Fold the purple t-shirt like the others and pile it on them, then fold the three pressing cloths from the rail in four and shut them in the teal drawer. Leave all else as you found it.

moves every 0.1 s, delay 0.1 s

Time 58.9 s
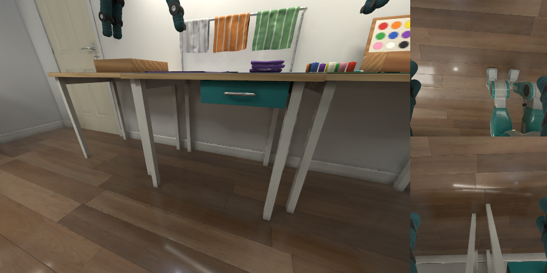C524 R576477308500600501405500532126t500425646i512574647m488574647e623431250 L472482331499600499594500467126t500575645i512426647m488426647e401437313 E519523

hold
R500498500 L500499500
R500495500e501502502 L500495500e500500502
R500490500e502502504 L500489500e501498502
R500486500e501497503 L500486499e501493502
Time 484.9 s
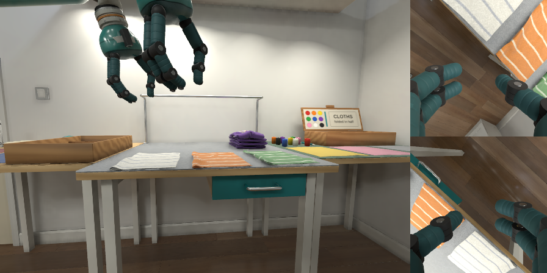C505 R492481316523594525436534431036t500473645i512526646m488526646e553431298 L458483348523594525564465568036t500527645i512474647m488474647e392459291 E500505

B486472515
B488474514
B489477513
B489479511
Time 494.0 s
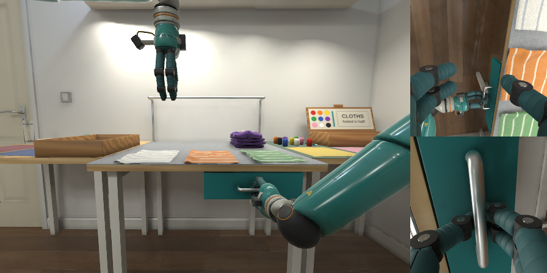C505 R544558372499516599498599484000t500496644i512502646m488503645e594494299 L478483347500598517499483598048t500533645i512468647m488468647e417446301 E500505

R500501480495500500500
R500501478495500500500
R500501475495500500500
R500501474494500500500
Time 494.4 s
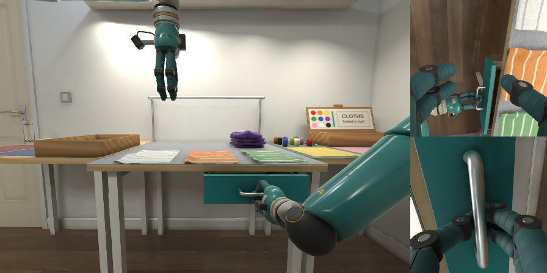C505 R544558363499522597498597478000t500496644i512502646m488503645e597492297 L478483347500598517499483598048t500533645i512468647m488468647e417446301 E500505

R500501473493500500500
R500501473493500500500e506493498
R500501473494500500500
R500501474494500500500
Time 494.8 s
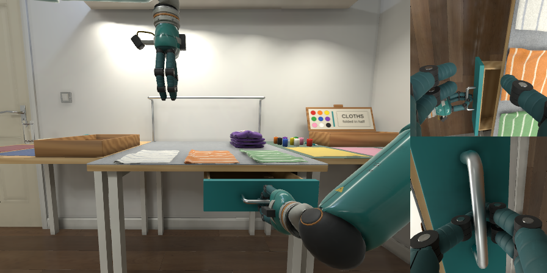C505 R544559352499532595498595468000t500496644i512501646m488503645e600490296 L478483347500598517499483598048t500533645i512468647m488468647e417446301 E500505

R500501475494500500500
R500500477494500499500
R500501479495500500500
R500501481496500500500
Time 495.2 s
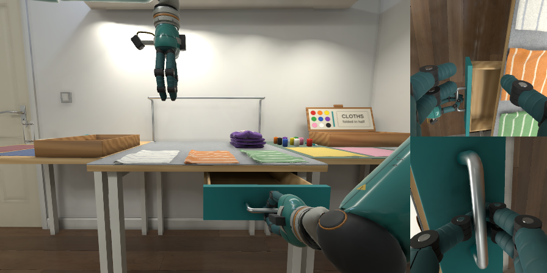C505 R544559342499540592499592460000t500496644i512501646m488503645e603489295 L478483347500598517499483598048t500533645i512468647m488468647e417446301 E500505

R500500483496500500500
R500500485496500500500
R500500491e500497501
R500500496
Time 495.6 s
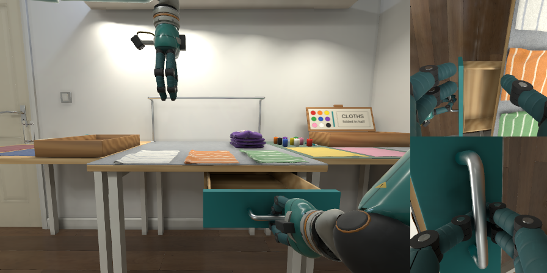C505 R544559335499545589499589455000t500496644i512501646m488503645e604488294 L478483347500598517499483598048t500533645i512468647m488468647e417446301 E500505

R500500499500500500500
hold
R500500499
R500500495499500500500
R500500490498500500500
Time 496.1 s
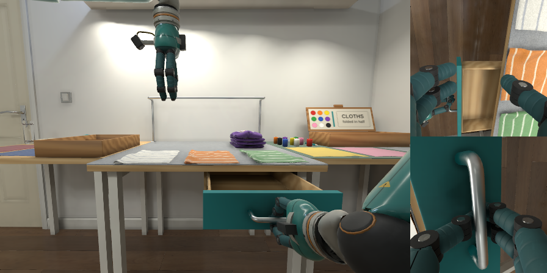C505 R544559335499545589499589455000t500496644i512501646m488503645e604488294 L478483347500598517499483598048t500533645i512468647m488468647e417446301 E500505

R500500487497500500500
R500500485497500500500
R500500484497500500500
R500500484497500500500
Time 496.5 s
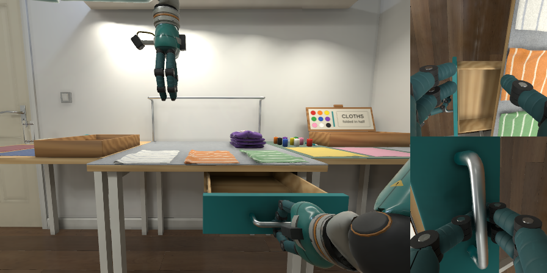C505 R544559329499549587499587451000t500496644i512501646m488503645e605488294 L478483347500598517499483598048t500533645i512468647m488468647e417446301 E500505

R500501486497500500500
R500500488497500500500
R500500493
hold
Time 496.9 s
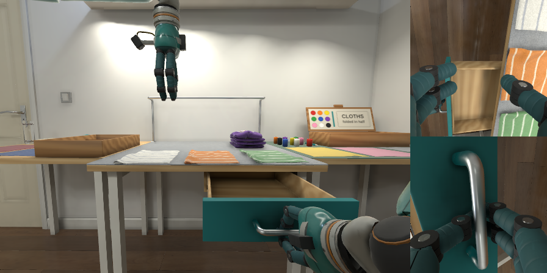C505 R544559324499553585499585447000t500496644i512501646m488503645e605489293 L478483347500598517499483598048t500533645i512468647m488468647e417446301 E500505

hold
R500500495499500500500
R500500490498500500500
R500500487498500500500
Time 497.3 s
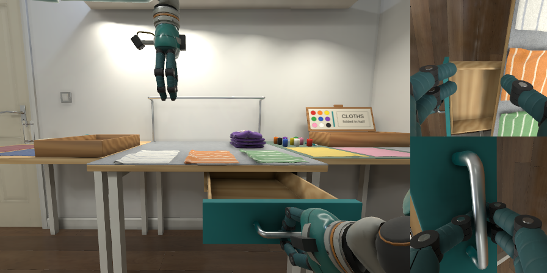C505 R544559322499554584499584446000t500496644i512501646m488503645e605489293 L478483347500598517499483598048t500533645i512468647m488468647e417446301 E500505

R500500488498500500500
R500500492
hold
hold
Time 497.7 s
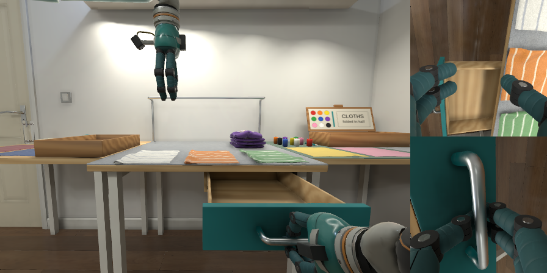C505 R544559319499556583499583444000t500496644i512501646m488503645e606490293 L478483347500598517499483598048t500533645i512468647m488468647e417446301 E500505

hold
R500500494498500500500e498498502
R500500490497500500500
R500500488497500500500
R500500489497500500500
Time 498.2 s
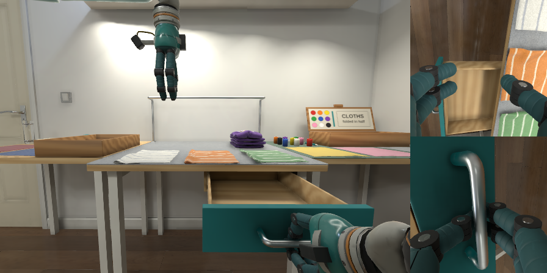C505 R544559316499558581499581442000t500496644i512501646m488503645e605489293 L478483347500598517499483598048t500533645i512468647m488468647e417446301 E500505

R500500492
hold
hold
hold
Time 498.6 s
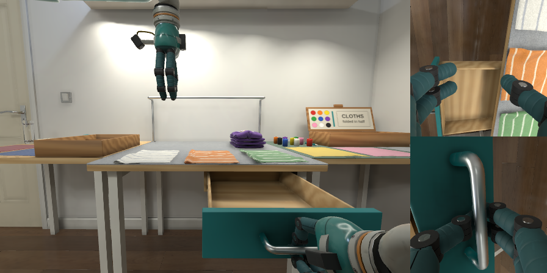C505 R544559314499560580499580440000t500496644i512501646m488503645e605489293 L478482347500598517499483598048t500533645i512468647m488468647e417446301 E500505

R500500496499500500500
R500500492498500500500
R500500490497500500500e495496504
R500500491e491494507
R500500495e493495506
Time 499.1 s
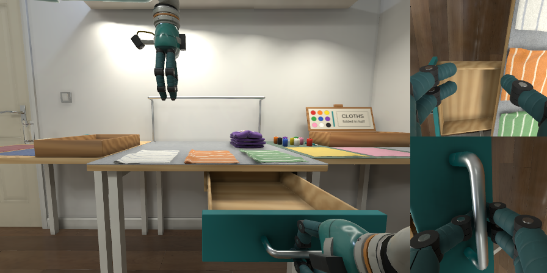C505 R544559311499562578499578438000t500496644i512501646m488503645e604488294 L478482347499598517499483598048t500533645i512468647m488468647e417446301 E500505

Re497499502
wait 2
Rt500504498i500499498m500498499
R500500499t500498501i500503501m500502501
R500500499501500500500t500489501i500512501m500511501
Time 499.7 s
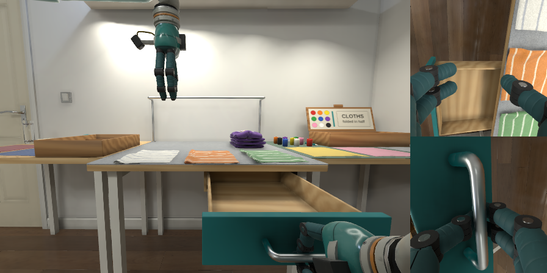C505 R544560310499563578499578437000t500495644i512502646m488503645e603488295 L478483347500598517499483598048t500533645i512468647m488468647e417446301 E500505

R500500499t500481501i500519501m500516501
R500501499502500500500t500476500i500521500m500521501
R500501498503500500500t500485500
R500500496503500500500t500494500
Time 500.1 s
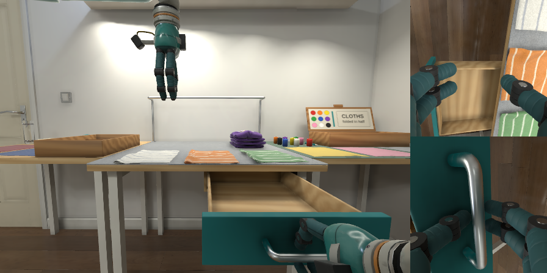C505 R544560309499561579499579439027t500476645i512520647m488520647e602490295 L478483347500598517499483598048t500533645i512468647m488468647e417446301 E500505

R500500495503500500500t500498500
R500501493504500500500e490507504
R500502491504500500500e484505508
R499501491504500500500e482504510
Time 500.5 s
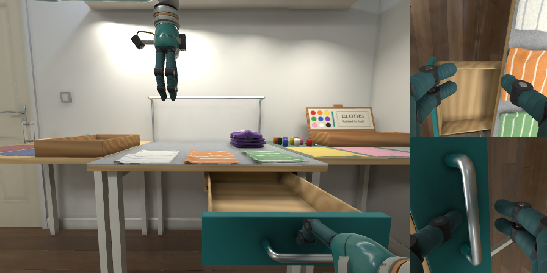C505 R544560306499557582499582443036t500473645i512526646m488526647e598493296 L478483347500598517499483598048t500533645i512468647m488468647e417446301 E500505

R500501491503500500500e482505508
R500501492503500500500e490509503
R500501494t500501500e498511497
R501501496501500500500
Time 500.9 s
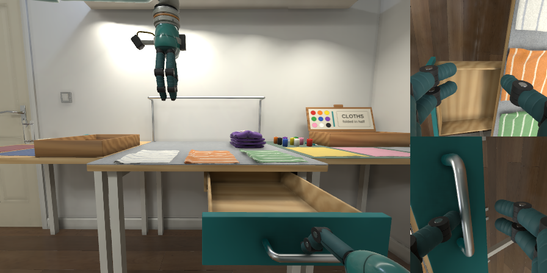C505 R544560303499553585499585447038t500471645i512526646m488526647e594496298 L478483347499598517499483598048t500533645i512468647m488468647e417446301 E500505

R501500499t500503500
R500500500
Rt500504500
L500499500
R500496501e509501493 L500494500e501498500
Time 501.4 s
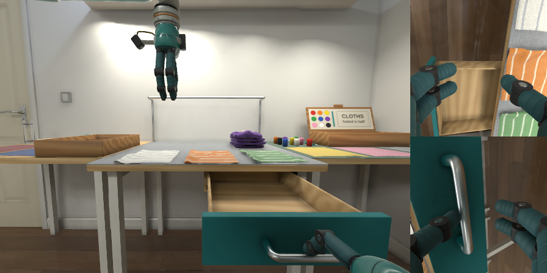C505 R544560302499552585499585448037t500472646i512526646m488526647e594496298 L478482347500598517499483598048t500533645i512468647m488468647e417446301 E500505

R500487501e519498485 L500485500e502492500
R500478501501500500500e523494480 L501477499501500500500e503487499
R500475501t500499500e521490479 L501474499e503483498
R500477501e517487480 L500477499e502481497
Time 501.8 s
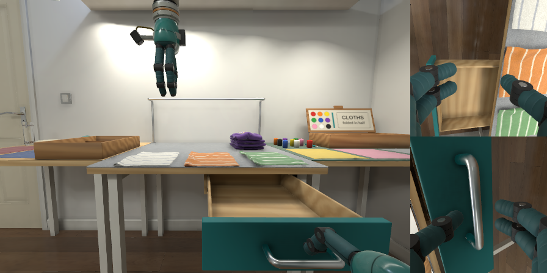C505 R544558302499551586499586449034t500474646i512526646m488526647e603499289 L478480346500598518499482598048t500533645i512468647m488468647e418446300 E500505

R500478501e515486481 L499478500e502480496
R500481500e513487481 L500481500e502481496
R500481500e512487480 L501481500e502480495
R500482500e512488478 L500483500e502481495
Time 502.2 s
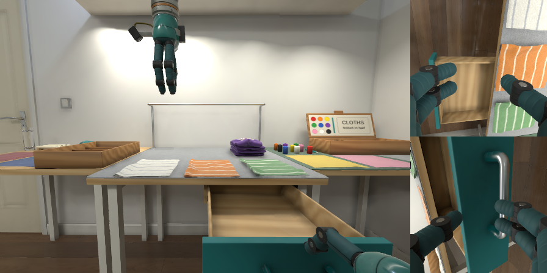C505 R544558301499551586499586449035t500473646i512526646m488526647e609502280 L478480345500598518499482598048t500533645i512468647m488468647e419447297 E500505

R500485499e512490474 L500486500e502483495
R500493497e511496472 L500494501499499500500e502487495
R500500497499500500500e509504477 L500502502e501496498
R500503498e505506489 L500505502499500500500
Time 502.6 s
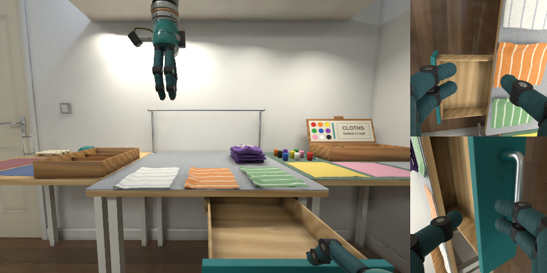C505 R544563299499551586499586449035t500473646i512526646m488526647e613511268 L478485344499598518499482598048t500533645i512468647m488468647e420452294 E500505

Re502503498
L500497500
hold
Re503502496
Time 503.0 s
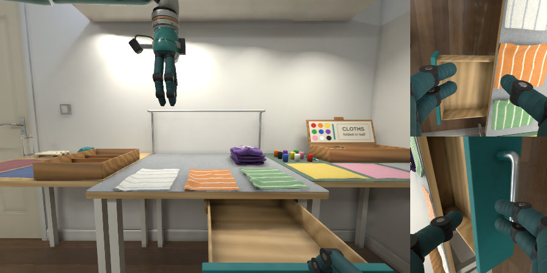C505 R544564299499552585499585448035t500473646i512526646m488526647e614511267 L478486344500599517499483599048t500533645i512468647m488468647e420452294 E500505

Re507510485
Re510517476
Re510520471
Re509520470
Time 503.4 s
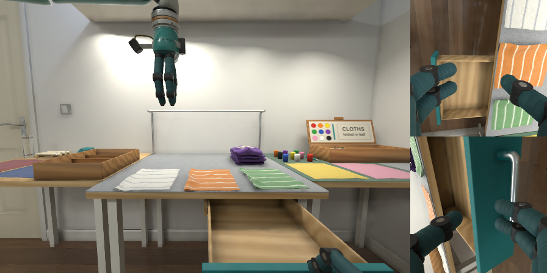C505 R544564299499552585499585448035t500473646i512526646m488526647e617518258 L478486344500599517499483599048t500533645i512468647m488468647e420452294 E500505

Re506519470
R499500500e504519469
Re502519468
Re501520467
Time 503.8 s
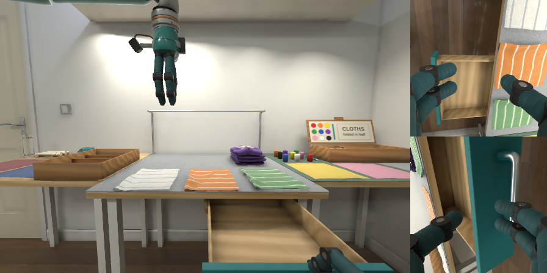C505 R544564299499552585499585448035t500473646i512526646m488526647e619526245 L478486344500599517499483599048t500533645i512468647m488468647e420452294 E500505

R500500500500499500500e499520467
Re496520466
Re493520465
Re490520464
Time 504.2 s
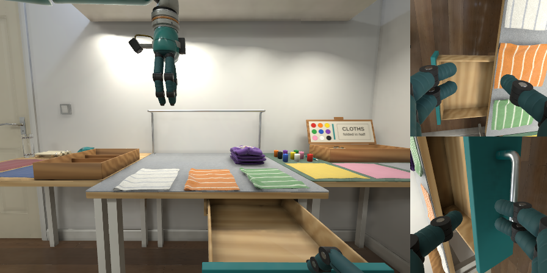C505 R544564299499553585499585447035t500473646i512526646m488526647e617534231 L478486344500599517499483599048t500533645i512468647m488468647e420452294 E500505

R499500499e487520463
Re484518464
R499497502499500500500t500494500i500506500m500506500e483515474 L499503500
R497489505495500500500e486511500 L496513502499500500500
